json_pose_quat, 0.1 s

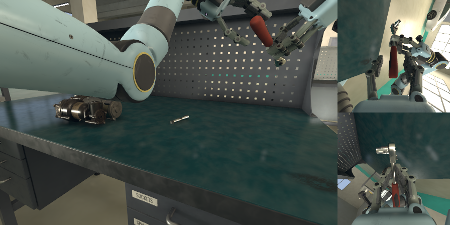R 725 3 236, 16 68 -72, -67 -46 -58, 7. L 676 50 283, 24 -80 -56, 24 -51 83, 54. Head 26 16. Camera 167 41 202, 87 42 -27, 44 -90 0
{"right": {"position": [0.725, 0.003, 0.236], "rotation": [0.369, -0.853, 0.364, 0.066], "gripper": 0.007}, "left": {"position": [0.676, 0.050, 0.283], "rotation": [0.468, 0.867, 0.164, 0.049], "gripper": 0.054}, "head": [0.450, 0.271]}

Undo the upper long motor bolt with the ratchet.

{"right": {"position": [0.726, 0.001, 0.247], "rotation": [0.350, -0.859, 0.371, 0.050], "gripper": 0.000}, "left": {"position": [0.670, 0.047, 0.292], "rotation": [0.440, 0.881, 0.130, 0.113]}}
